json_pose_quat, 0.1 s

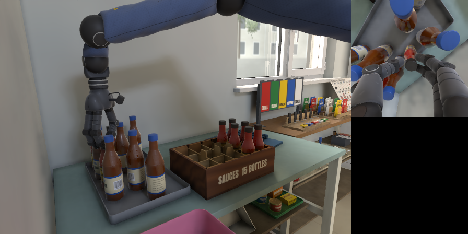R 855 242 170, 0 0 -100, -41 91 0, 25, tips 0 -24 177, 15 23 178, -15 24 178. Base. Camera 206 560 387, 68 -70 -21, -72 -69 -4
{"arm": {"position": [0.855, 0.242, 0.170], "rotation": [0.001, -0.212, 0.977, 0.000], "gripper": 0.025, "thumb": [0.000, -0.024, 0.177], "index": [0.015, 0.023, 0.178], "middle": [-0.015, 0.024, 0.178]}, "base": [0.000, 0.000, 0.000]}

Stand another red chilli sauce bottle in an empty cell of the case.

{"arm": {"position": [0.856, 0.242, 0.167], "rotation": [0.002, -0.212, 0.977, 0.000], "gripper": 0.011, "thumb": [0.000, -0.019, 0.176], "index": [0.015, 0.017, 0.178], "middle": [-0.015, 0.019, 0.177]}}
